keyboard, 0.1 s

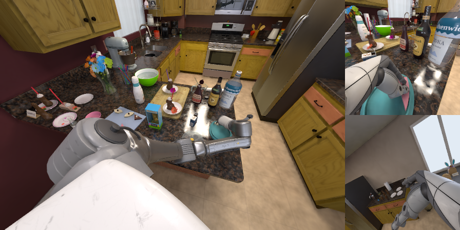R 552 34 -69, 46 42 78, 88 -13 -46, 104, tips 9 -10 133, 25 112 135, 7 113 135, -11 113 131. L 378 630 537, 41 83 39, 69 0 -72, 1, tips 16 -35 135, 18 -58 136, 7 -48 74, -11 -44 66. Base. Head 43 45. Camera 701, 0 71 70, 100 0 0

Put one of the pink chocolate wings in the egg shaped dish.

L> w1 x1
